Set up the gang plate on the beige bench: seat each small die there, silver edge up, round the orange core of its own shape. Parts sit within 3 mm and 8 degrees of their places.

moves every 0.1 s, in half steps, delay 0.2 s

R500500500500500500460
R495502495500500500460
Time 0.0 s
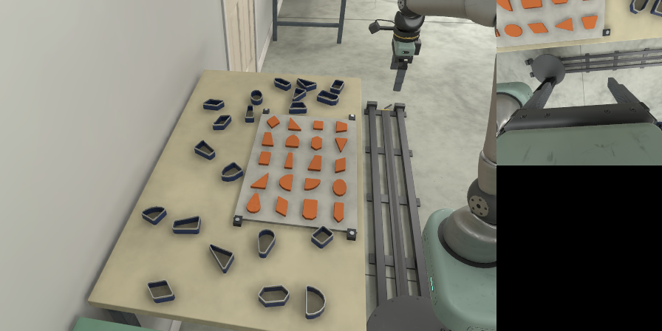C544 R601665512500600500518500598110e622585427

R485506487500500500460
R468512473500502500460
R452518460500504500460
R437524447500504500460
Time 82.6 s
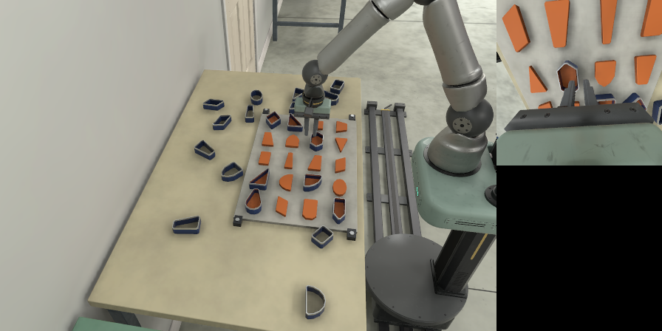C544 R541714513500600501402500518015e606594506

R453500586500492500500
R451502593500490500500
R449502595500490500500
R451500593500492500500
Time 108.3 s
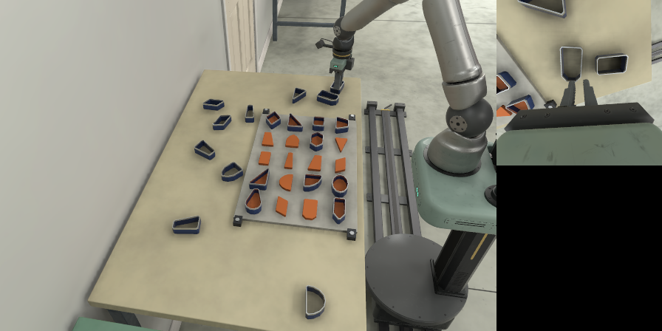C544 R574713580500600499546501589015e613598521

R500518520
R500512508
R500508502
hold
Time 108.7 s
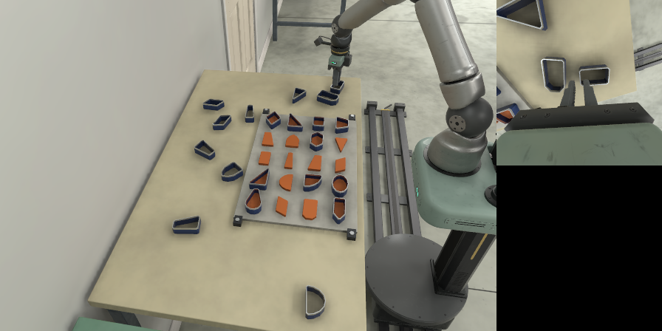C544 R574716589500600500545500589015e611603528

hold
hold
R500518500
R500538500
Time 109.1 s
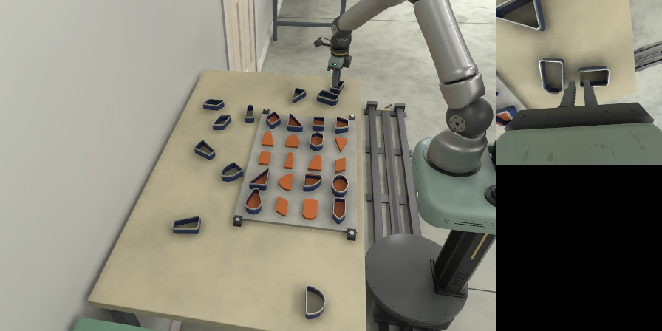C544 R574717589500600500545500589015e611603528

R500538500
R500524500
R500512500
hold
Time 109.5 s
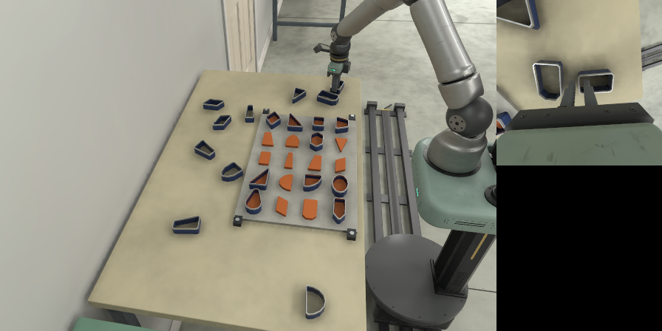C544 R574724589500600500545500589015e609605531

hold
R500500500500500500485
hold
hold
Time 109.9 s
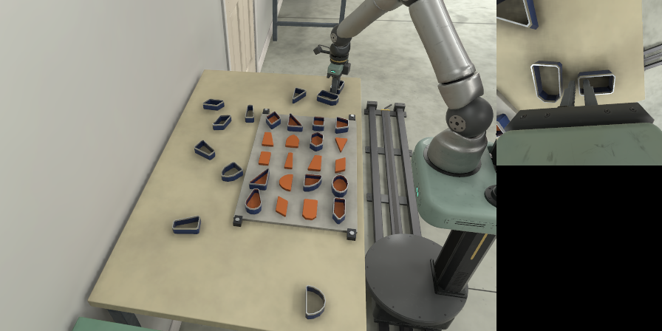C544 R574725589500600500545500589013e609606531

hold
R500496500
R500482500
R498466498
R492454489
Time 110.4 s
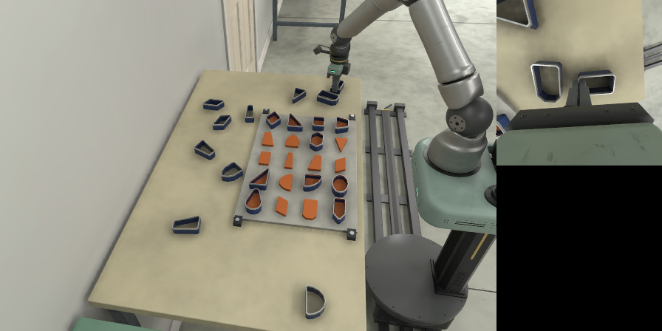C544 R574725589500600500545500589001e609606531

R484448479500498500500
R472456459500496500500
R458468441500496500500
R447484427500494500500
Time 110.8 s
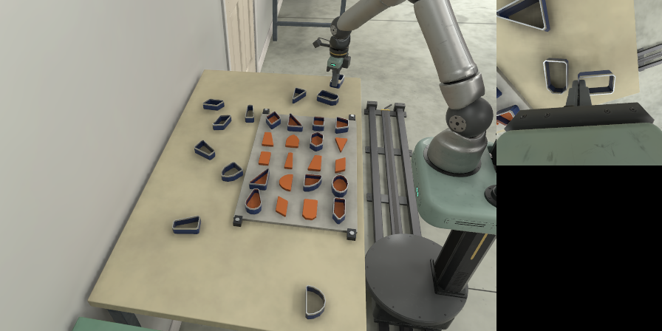C544 R572714586500600500544500590001e611600524

R442496420500494500500
R439500416500494498500
R439498414500492500500
R439500416500492500500
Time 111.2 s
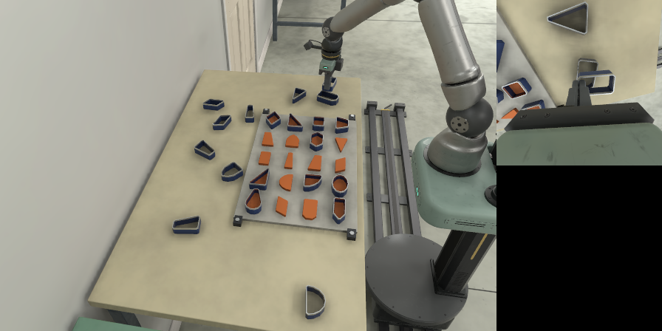C544 R560711569500600500540500591001e607597515

R439500416500494500500
R439500416500494500500
R441500416500494500500
R439500416498494500500
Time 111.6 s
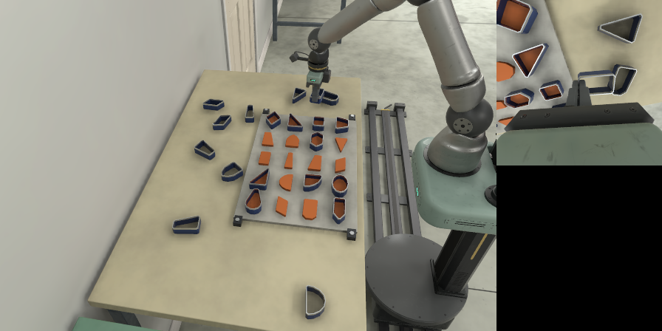C544 R546711550500600500535500594001e603596507

R439500416498492500500
R439500416500492500500
R439500416500494500500
R439498416500494500500
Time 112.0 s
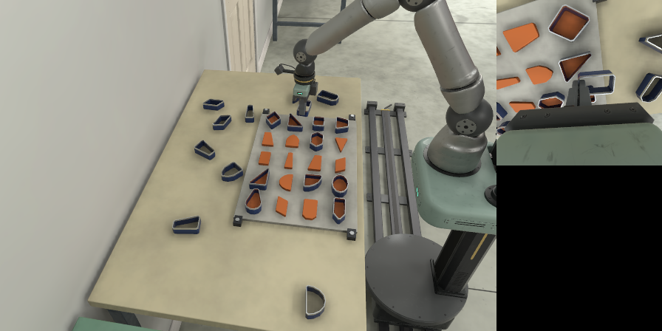C544 R533711532500600500530500595001e597598501

R439498416500494502500
R441500416500492502500
R441500416500492500500e467520478
R439500416500494500500
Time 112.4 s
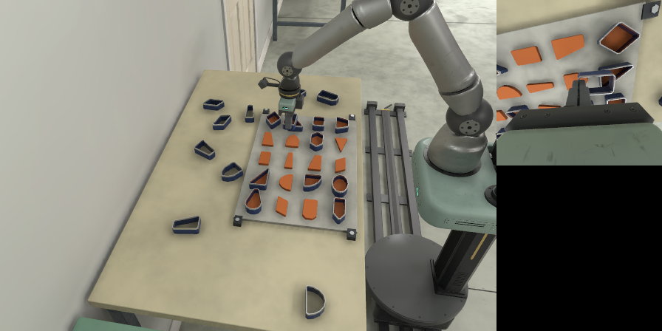C544 R519711513500600500526500597001e590600494

R440502420500494500500
R447508427500494500500
R458516439500496500500
R469522457500496502500
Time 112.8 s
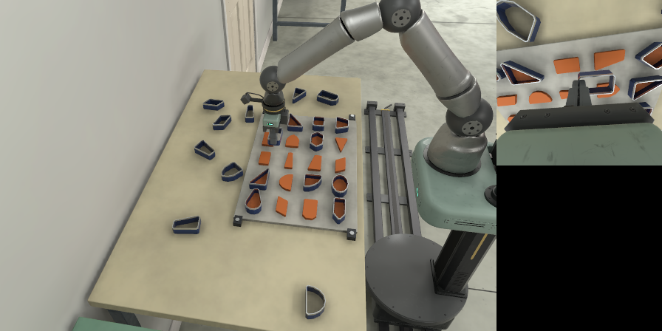C544 R506712494500600500521500598001e582606488

R481522473
R492518489
R497510496
R500506500
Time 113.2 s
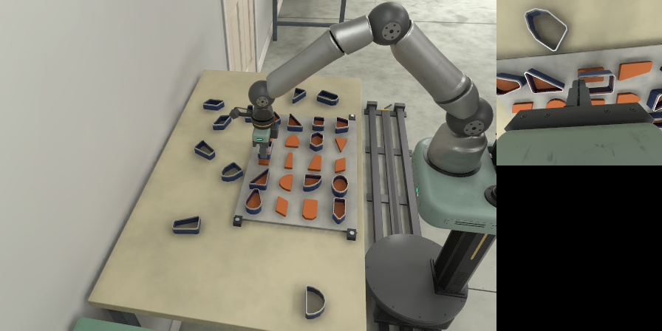C544 R501716486500600500518500598001e577610485

hold
hold
hold
R500506500
